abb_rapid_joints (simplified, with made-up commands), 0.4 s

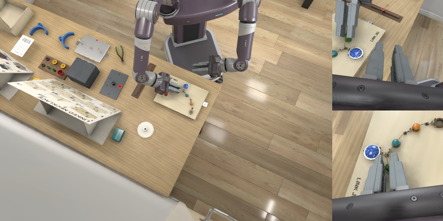R joints 29 30 40 72 -124 -65 -138, 495 -243 842, 25 72 -65, 94 -33 0, 13. L joints -17 32 44 59 -110 -75 -134, 432 -136 893, -32 -86 -41, -94 35 0, 17. Torso joints 596. Base. Camera 998 -352 2109, -31 2 -95, 23 97 -5
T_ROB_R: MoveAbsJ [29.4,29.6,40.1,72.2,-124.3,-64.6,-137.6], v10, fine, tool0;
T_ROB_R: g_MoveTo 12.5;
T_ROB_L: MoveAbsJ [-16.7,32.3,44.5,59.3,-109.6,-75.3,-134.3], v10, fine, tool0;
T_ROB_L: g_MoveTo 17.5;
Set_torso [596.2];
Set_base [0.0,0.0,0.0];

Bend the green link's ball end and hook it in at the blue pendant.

T_ROB_R: MoveAbsJ [29.5,30.6,40.5,71.8,-123.9,-64.0,-138.5], v30, fine, tool0;
T_ROB_R: g_MoveTo 0.0;
Set_base [-0.1,0.0,0.0];
